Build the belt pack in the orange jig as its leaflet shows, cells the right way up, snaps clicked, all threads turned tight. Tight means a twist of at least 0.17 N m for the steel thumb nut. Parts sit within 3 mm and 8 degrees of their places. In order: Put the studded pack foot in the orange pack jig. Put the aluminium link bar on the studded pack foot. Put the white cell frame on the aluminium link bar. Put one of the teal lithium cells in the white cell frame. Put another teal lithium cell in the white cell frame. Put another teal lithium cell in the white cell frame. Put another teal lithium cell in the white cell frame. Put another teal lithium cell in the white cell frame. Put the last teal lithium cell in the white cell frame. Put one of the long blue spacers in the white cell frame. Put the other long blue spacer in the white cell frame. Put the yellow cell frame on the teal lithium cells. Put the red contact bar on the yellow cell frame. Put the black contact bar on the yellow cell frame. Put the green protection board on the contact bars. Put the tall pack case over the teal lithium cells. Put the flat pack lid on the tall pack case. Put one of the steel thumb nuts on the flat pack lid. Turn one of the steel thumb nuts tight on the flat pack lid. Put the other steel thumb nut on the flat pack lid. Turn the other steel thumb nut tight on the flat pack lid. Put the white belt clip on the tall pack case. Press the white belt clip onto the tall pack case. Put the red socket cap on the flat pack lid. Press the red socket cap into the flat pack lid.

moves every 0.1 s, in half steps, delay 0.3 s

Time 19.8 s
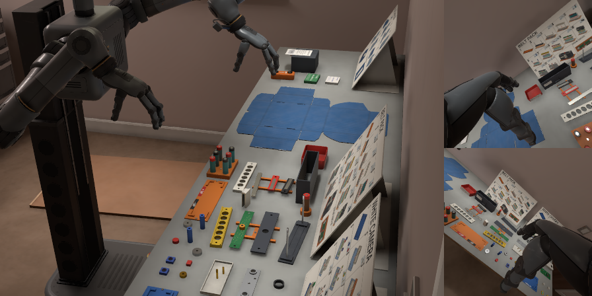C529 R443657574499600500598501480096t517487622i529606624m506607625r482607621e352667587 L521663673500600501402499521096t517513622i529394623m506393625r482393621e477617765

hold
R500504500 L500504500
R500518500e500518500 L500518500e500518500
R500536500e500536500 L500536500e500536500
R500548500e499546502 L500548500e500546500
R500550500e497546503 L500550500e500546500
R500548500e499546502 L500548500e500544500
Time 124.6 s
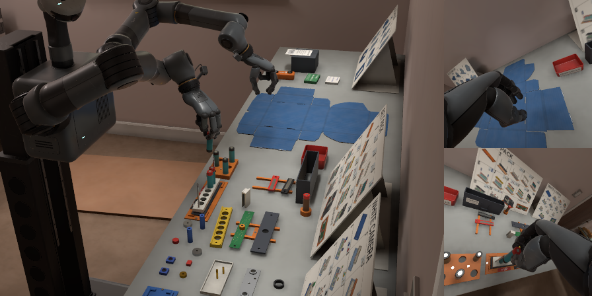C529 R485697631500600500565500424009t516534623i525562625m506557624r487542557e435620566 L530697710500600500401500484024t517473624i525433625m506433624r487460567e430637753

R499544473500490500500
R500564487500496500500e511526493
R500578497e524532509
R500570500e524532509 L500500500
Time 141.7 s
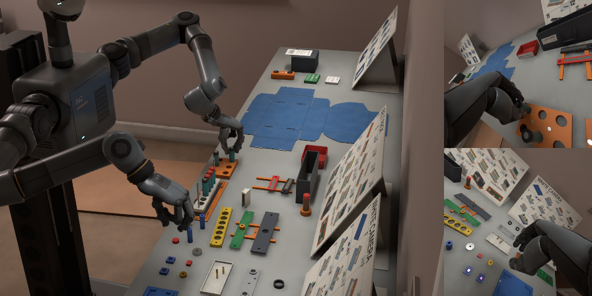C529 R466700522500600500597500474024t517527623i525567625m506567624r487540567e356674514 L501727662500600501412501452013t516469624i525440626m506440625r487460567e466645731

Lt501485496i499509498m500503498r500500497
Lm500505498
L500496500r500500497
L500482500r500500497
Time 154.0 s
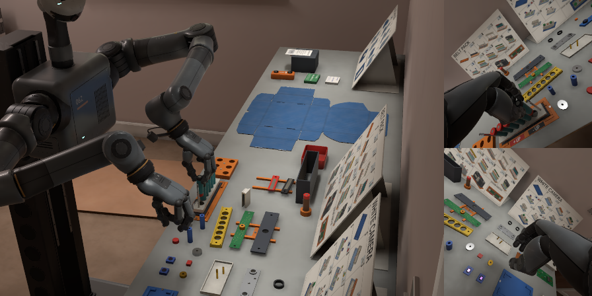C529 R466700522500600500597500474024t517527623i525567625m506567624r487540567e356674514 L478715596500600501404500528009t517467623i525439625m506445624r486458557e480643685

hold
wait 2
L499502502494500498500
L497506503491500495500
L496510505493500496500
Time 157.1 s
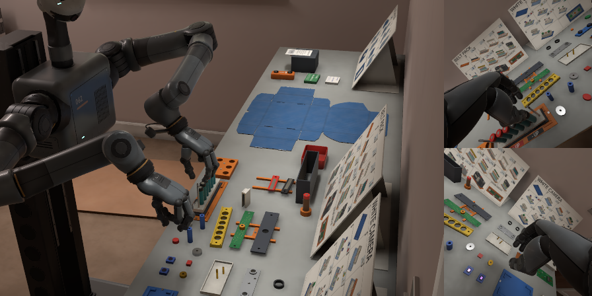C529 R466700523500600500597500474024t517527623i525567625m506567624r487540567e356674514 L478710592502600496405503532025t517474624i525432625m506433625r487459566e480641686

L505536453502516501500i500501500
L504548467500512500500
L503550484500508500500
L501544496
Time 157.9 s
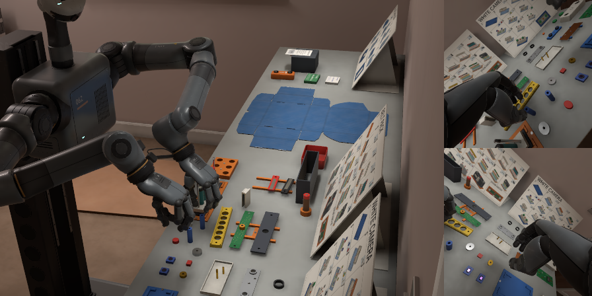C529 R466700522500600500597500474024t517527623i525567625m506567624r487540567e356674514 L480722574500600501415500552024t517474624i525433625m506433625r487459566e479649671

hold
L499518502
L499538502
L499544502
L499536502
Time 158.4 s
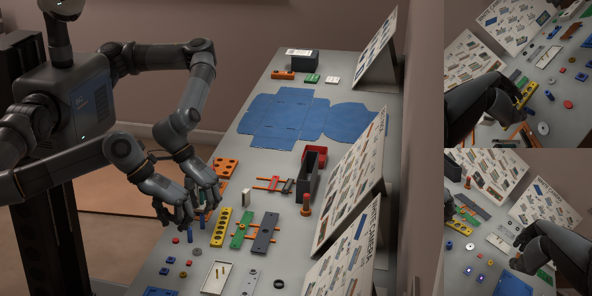C529 R466700522500600500597500474024t517527623i525567625m506567624r487540567e356674514 L480723574500600500414500552024t517474624i525433625m506433625r487459566e479650671

L499520502
L500506500
hold
Lt500497500i500502500m500503500
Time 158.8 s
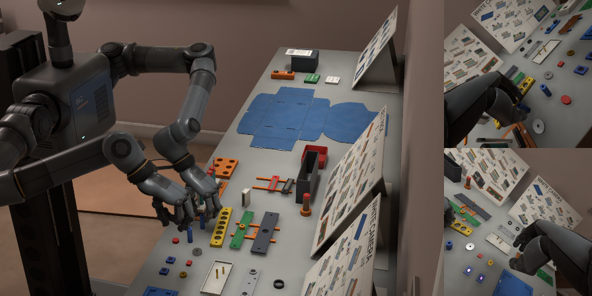C529 R466700522500600500597500474024t517527623i525567625m506567624r487540567e356674514 L480731575500600500414500552024t517474624i525433625m506433625r487459566e479654670

Lt500494500i500505500m500505500
Lm500505500
Lt500495500i500505500m500505500
Lt500495500i500505500m500505500
Lt500495500i500505500m500505500
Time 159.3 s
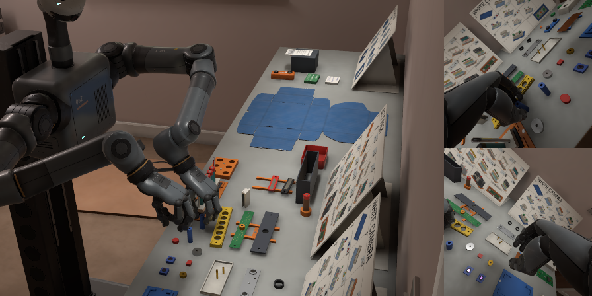C529 R466700522500600500597500474024t517527623i525567625m506567624r487540567e356674514 L480732574500600500414500552021t517472624i525434625m506434625r487459566e479654670

Lt500495500i500505500m500506500
Lt500500499i500500499m500506500
Lt500500499m500506499
Lt501492498i500504499m500502499
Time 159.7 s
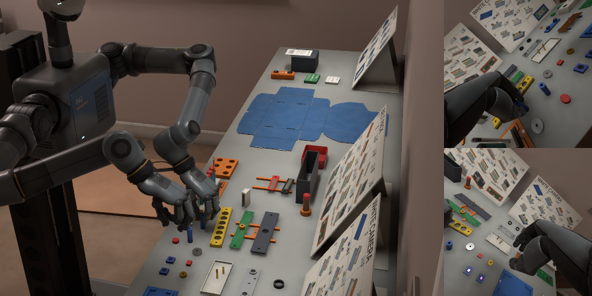C529 R466700522500600500597500474024t517527623i525567625m506567624r487540567e356674514 L480732574500600500414500552008t517466624i525441625m506442625r487459566e479654670

Lt501487497i499507499m500503497r500500497
Lt501488497
L499496502t501489497m500504497r500500497
L499482502r500500497
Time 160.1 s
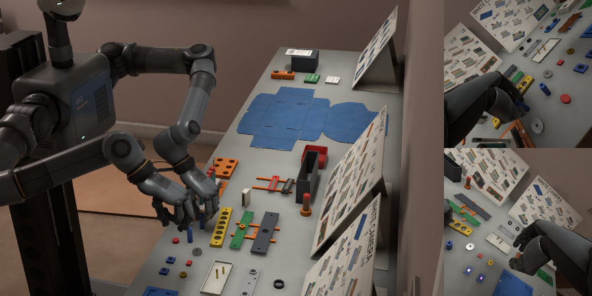C529 R466700522500600500597500474024t517527623i525567625m506567624r487540567e356674514 L480732575500600500414500552006t517466624i525441624m506446625r487459566e479654670

L500460500i499507498m500505498r500500497
L500436500t502489497r500500497
L500416500r500500497
L502408504500498500500
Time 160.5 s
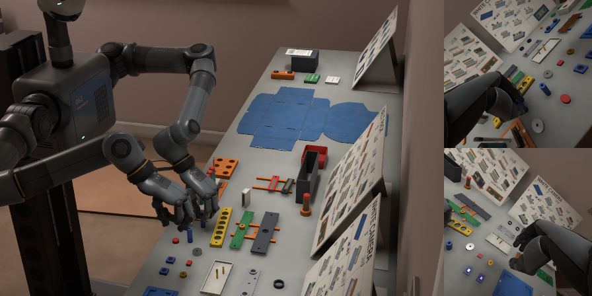C529 R466700522500600500597500474024t517527623i525567625m506567624r487540567e356674514 L480731575500600500414500552004t516464624i524442625m506445624r487459563e479653670

L501412511t502488496i499507497r500499497
L504428524500494500500
L507446539500490500500
L509464559500486500500t502487496i499508497r500499499
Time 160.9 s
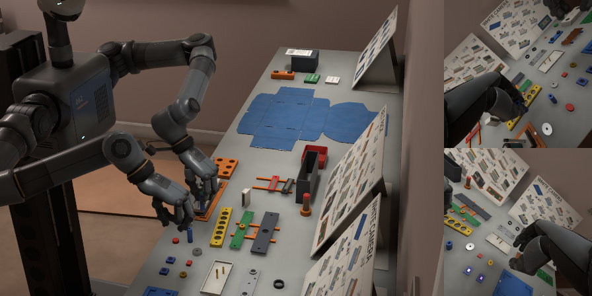C529 R466700522500600500597500474024t517527623i525567625m506567624r487540567e356674514 L480714575500600500414500551004t516464624i524442625m506445624r487459559e479645673

L510478576500484500500t502486496
L512490590500480500500i499509497m500506497
L514498600502476501500r500499500
L515502605502474501500
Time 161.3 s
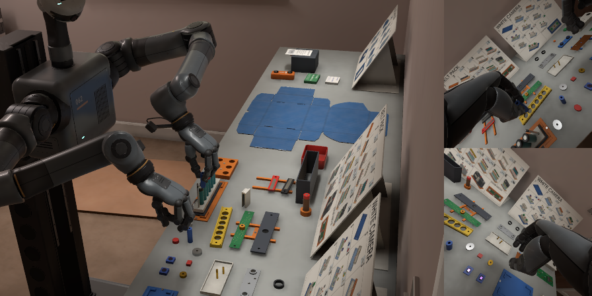C529 R466700522500600500597500474024t517527623i525567625m506567624r487540567e356674514 L481702583500600500411501545004t516464624i524442625m506445624r487458557e479639681

L515502605502474501500
L515500605502476501500
L513500598502478501500
L509502580503482500500
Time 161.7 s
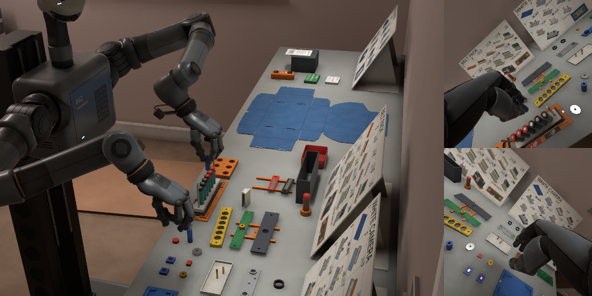C529 R466700522500600500597500474024t517527623i525567625m506567624r487540567e356674514 L484701603500600499405501530004t516464624i524442625m506445624r486457556e478636698

L509506559503486500500
L506514533502490501500
L503518515
L501514506
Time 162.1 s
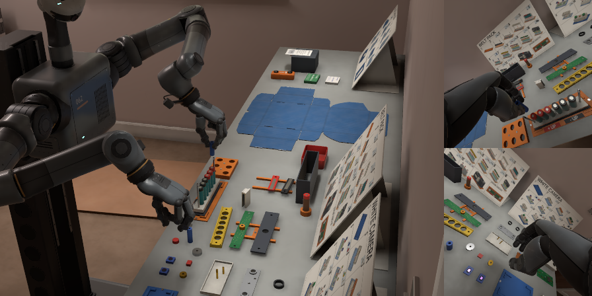C529 R466700523500600500597500474024t517527623i525567625m506567624r487540567e356674514 L487701624500600500401500515004t516464624i524442625m506445624r486457556e472636715

Lt503486495m500505498
L500500500
hold
hold
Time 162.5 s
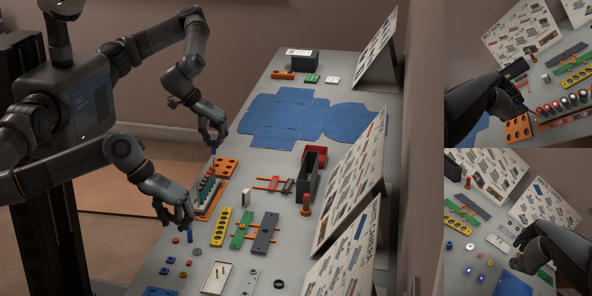C529 R466700522500600500597500474024t517527623i525567625m506567624r487540567e356674514 L487703629500600500401500510004t516464624i524442625m506445624r486457556e471637719

L498504499495500496500
L497508500491500495500
L496510502493500496500
L497512503495500496500
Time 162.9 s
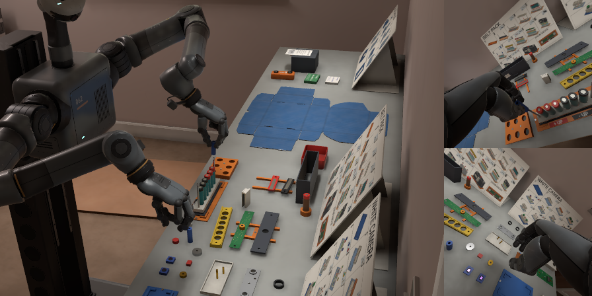C529 R466700522500600500597500474024t517527623i525567625m506567624r487540567e356674514 L487704629500600500401500510004t516463624i524442625m506445625r486457556e471637718

L499514502
L500516500
hold
hold
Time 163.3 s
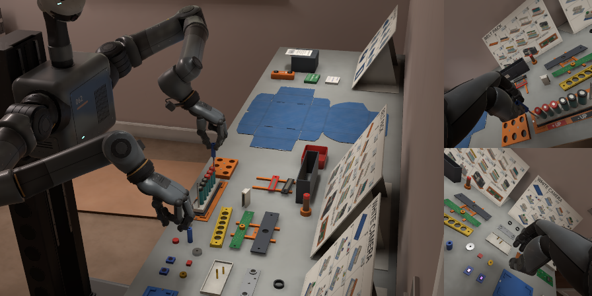C529 R466700522500600500597500474024t517527623i525567625m506567624r487540567e356674514 L487706629503600495401503510004t516463624i524442625m506445625r486457556e470638720

hold
hold
hold
L500516500
L500534500
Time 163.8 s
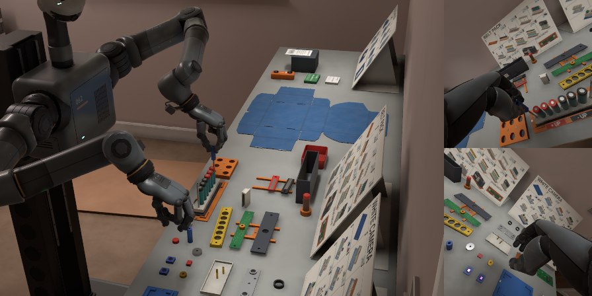C529 R466700522500600500597500474024t517527623i525567625m506567624r487540567e356674514 L487708629503600495401504510004t516463624i524442625m506445625r486457556e471639720

L500546500499500502500i499510496m500505498
L500550500
L499552502
L499550502
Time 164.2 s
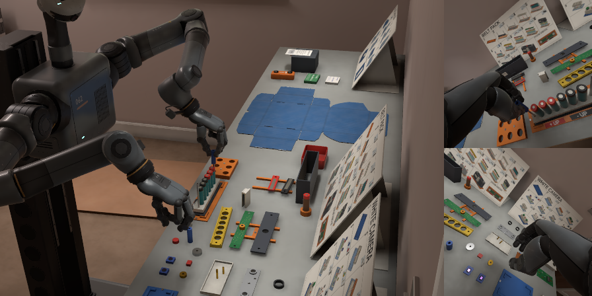C529 R466700522500600500597500474024t517527623i525567625m506567624r487540567e356674514 L487713629503600495401504510004t516463624i524442625m506445625r486457556e472640719

L499540502e507512488
L499530502
hold
L500504500
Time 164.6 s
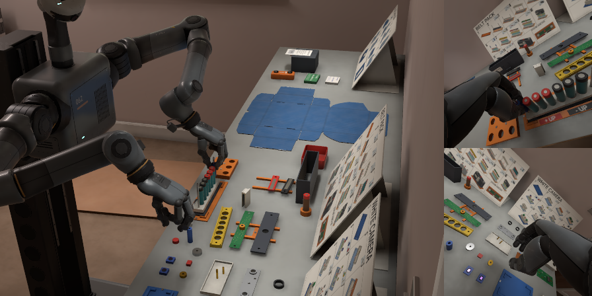C529 R466700522500600500597500474024t517527623i525567625m506567624r487540567e356674514 L487723629502600495401503510003t516464624i524443625m506445625r486457556e474645718

hold
hold
hold
R503508515500494500500 Lt502493498i500505498m500502499
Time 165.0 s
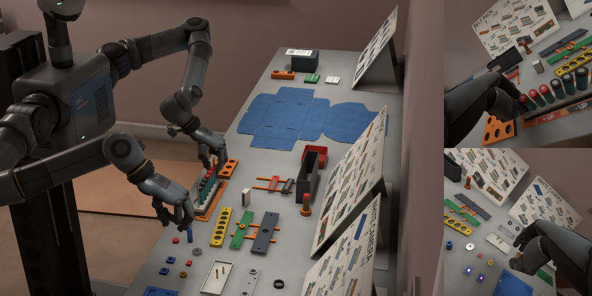C529 R466700522500600500597500474024t517527623i525567625m506567624r487540567e356674514 L487726629503600495401503510003t516464624i524443625m506445625r486457556e474646716

R505518535500486500500 Lt500499500i500500501m500501500
R508530556500478500500 L499498502t500501500i500499500m500499500
R510540573500472500500 Lt500501500i500499500m500498500
R511546581500468500500 L500500500t500502499i500498499m500498499
R511548587500466500500 Lt500503500i500498500m500497500
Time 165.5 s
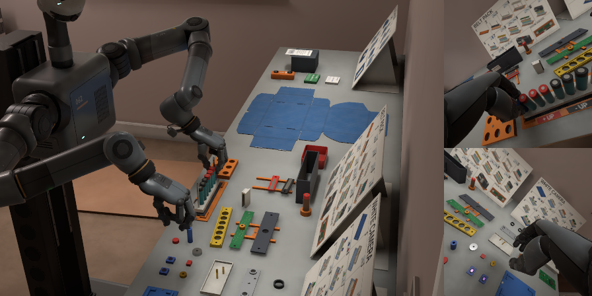C529 R467702526500600500598500478024t517527623i525567625m506567624r487540567e356674514 L487726629503600495401503510005t516464624i525442625m506445625r486457556e474646716

R511546587500466500500 Lt500507500i501493500m500491500r500502504
R511544581501468498500 L500496500t500505500r500503506
R509540567501472498500 L500478500i500497500m500495500r500502507
R507534552500478500500 L500460500r500501506
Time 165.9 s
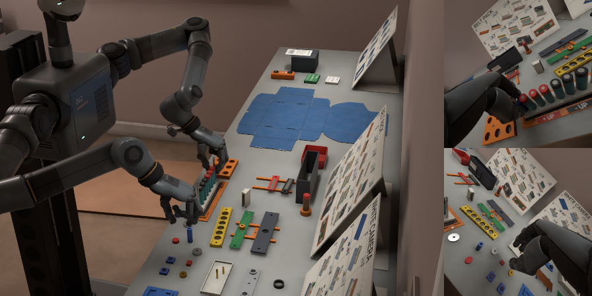C529 R469711543500600500600500501024t517527623i525567625m506567624r487540567e360678514 L487726629503600495401503510010t516467624i525439625m506442625r486457556e474646716

R503528531500488500500 L500456503t501500500
R500526516 L504462511
R501518506500498500500 L511470527502504501500r500500501
L519476549502508501500r500500501
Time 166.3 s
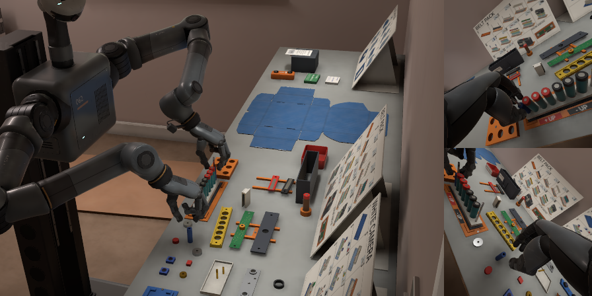C529 R471720557500600499598500522024t517527623i525567625m506567624r487540567e366684514 L487722629503600494401503510021t516471624i525434625m506435625r487460564e473644717

L526474576503510500500
L532468593503512500500
L534464603502514501500
L534462603503514503500
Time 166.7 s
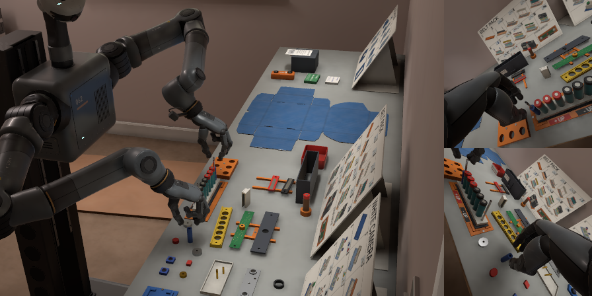C529 R472723559500600500597500524024t517527623i525567625m506567624r487540567e367686515 L489715634502600495401503513021t517472624i525435625m506435625r487460566e468640726

L536462602504514501500
L538464601504514501500
L538464601504512501500
L534466598503512500500
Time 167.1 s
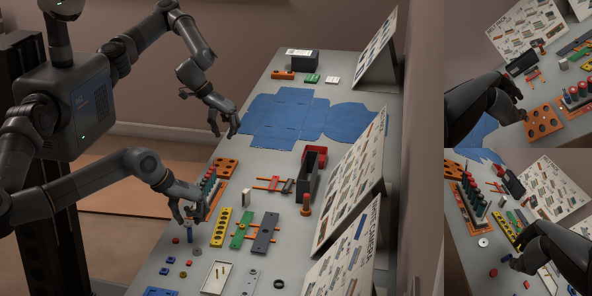C529 R471723559500600500597500524024t517527623i525567625m506567624r487540567e367686515 L495709653501600496402502521021t517472624i525435625m506435625r487460567e447637746

L528474580503512500500
L521484559502508501500
L513500534502504501500
L507514516
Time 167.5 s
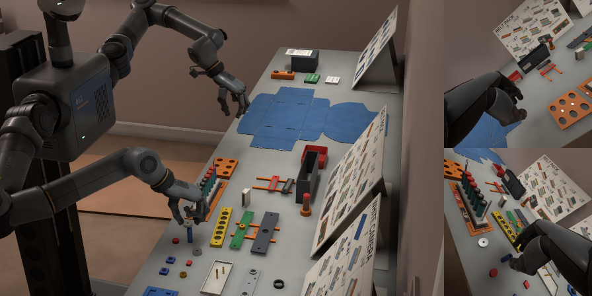C529 R472723559500600500597500524024t517527623i525567625m506567624r487540567e367686515 L503701674500600499405501530020t517472624i525435625m506435625r487460567e427636754

L502512507
hold
L497500500500502500500
hold
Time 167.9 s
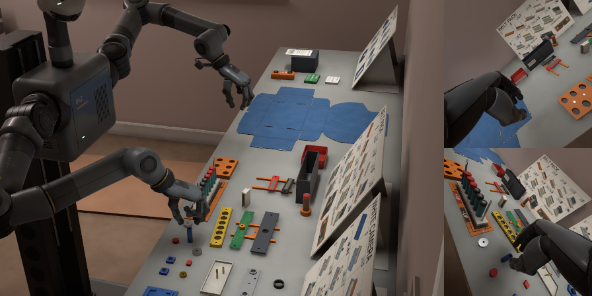C529 R472723559500600499597500524024t517527623i525567625m506567624r487540567e367686515 L507699685500600500406500535020t517472624i525435625m506435625r487460567e422636755

hold
hold
R500518500503500500500
R500538500 L500500500
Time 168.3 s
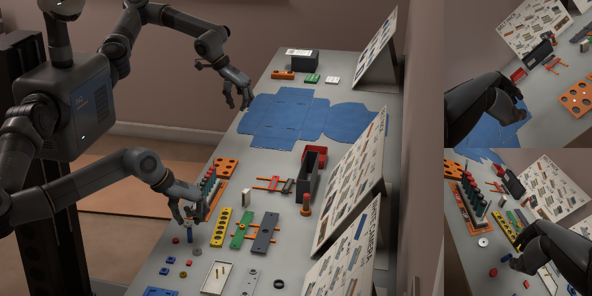C529 R471723559500600499597500524024t517527623i525567625m506567624r487540567e367686515 L507700686500600500407500536020t517472624i525435625m506435625r487460567e421636755

R499544502
R499534502
R500520500
L500500500
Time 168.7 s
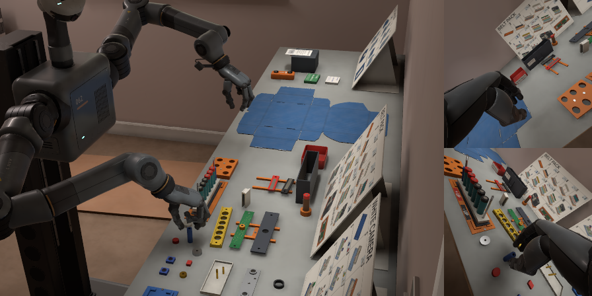C529 R472728559500600501597500524024t517527623i525567625m506567624r487540567e366688516 L507700686500600500407500536020t517472624i525435625m506435625r487460567e421636755

hold
Rt500502500i500497500m500498500
Rt500504500i500495500m500495500
Rt500504500i499495500
Rt500504500i499495500m500495500
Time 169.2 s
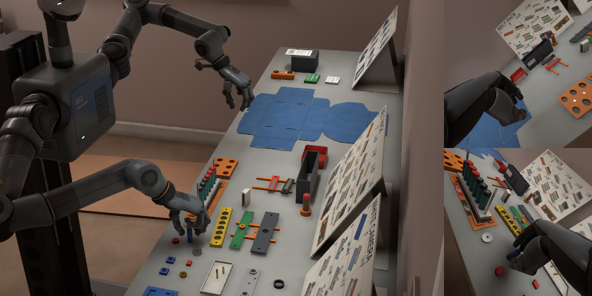C529 R472732559500600501597500524024t517527623i525567625m506567624r487540567e366690517 L507700686500600500407500536020t517472624i525435625m506435625r487460567e421636755

Rt500503500i499494500m500495500
Rt500503500i499494500m500495500
Rt500504500i499494500m500495500
Rt500499500i500499499m500495500
